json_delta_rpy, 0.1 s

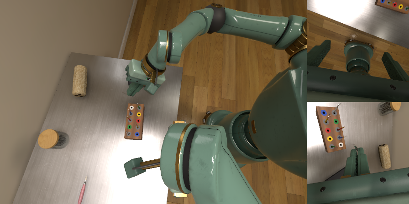R 691 -72 205, 55 27 -79, 81 4 58, 3. L 555 130 300, 0 0 -100, 0 -100 0, 110. Camera 603 127 700, 2 -31 -95, -100 -3 -2

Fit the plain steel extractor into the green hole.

{"right": {"position": {"x": 1.2, "y": 6.6, "z": 1.2}, "rotation": {"roll": 2.5, "pitch": 1.3, "yaw": -2.8}, "grip": 0.00}}
